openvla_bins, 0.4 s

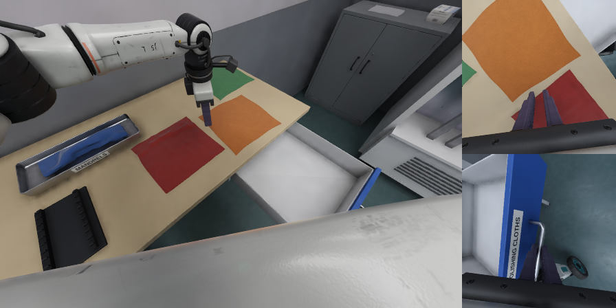R 419 228 516, -39 11 91, 56 82 14, 12. L -84 -123 551, -2 50 86, 21 85 -49, 20. Base. Head -10 56. Camera 1310, 0 -56 -83

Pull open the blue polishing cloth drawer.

130 130 127 129 127 127 0 128 128 128 128 128 128 40 128 128 128 128 128
